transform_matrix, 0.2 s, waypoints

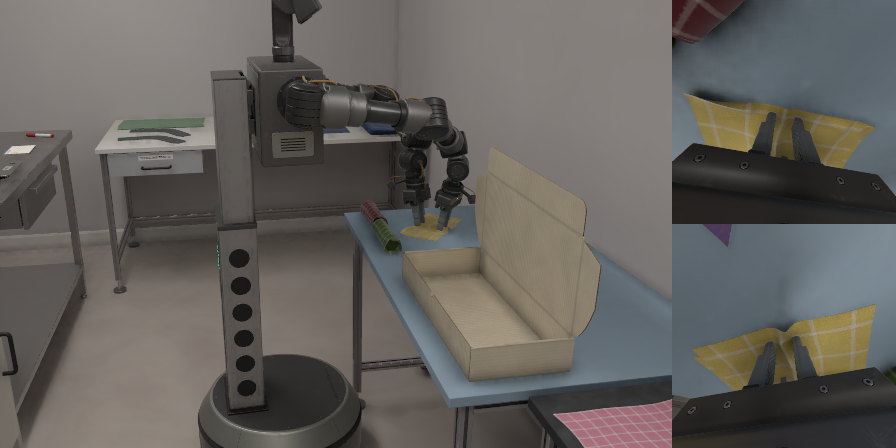R 561 -11 15, -15 15 -98, -70 -72 0, 24. L 501 47 15, 11 -10 -99, 69 72 0, 24. Base. Camera -221 -1989 776, 20 92 -34, 98 -21 -1
right matrix: 0.701 -0.697 -0.147 0.561 -0.682 -0.717 0.148 -0.011 -0.209 -0.004 -0.978 0.015; gripper: 0.024
left matrix: -0.710 0.695 0.113 0.501 0.687 0.719 -0.104 0.047 -0.154 0.003 -0.988 0.015; gripper: 0.024
base: 0.000 0.000 0.000

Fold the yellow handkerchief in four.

right matrix: 0.701 -0.697 -0.149 0.562 -0.681 -0.717 0.148 -0.011 -0.210 -0.002 -0.978 0.013
left matrix: -0.711 0.695 0.111 0.502 0.687 0.719 -0.103 0.047 -0.152 0.003 -0.988 0.012
